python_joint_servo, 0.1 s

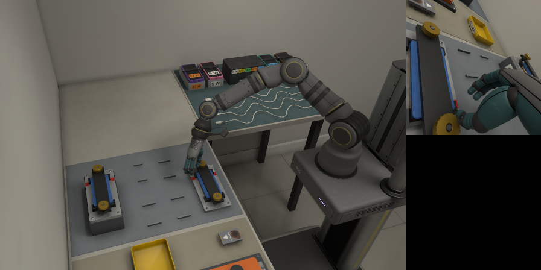R joints 64 57 48 84 -3 40 -74, 536 -165 55, 1 1 -100, 76 65 1, 32, tips 17 23 103, 20 67 105, 5 68 105. Torso joints 558. Base. Camera 838 714 988, -27 -72 -64, -95 32 4
arm.servo_j([1.110, 1.002, 0.832, 1.466, -0.055, 0.692, -1.300])
arm.gripper.move(0.032)
arm.move_thumb(0.017, 0.023, 0.103)
arm.move_index(0.020, 0.067, 0.105)
arm.move_middle(0.005, 0.068, 0.105)
torso.move(0.558)
base.move(0.000, 0.000, 0.000)

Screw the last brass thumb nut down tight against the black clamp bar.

arm.servo_j([1.144, 1.020, 0.832, 1.436, -0.060, 0.729, -1.340])
arm.gripper.move(0.041)
arm.move_thumb(0.008, 0.013, 0.104)
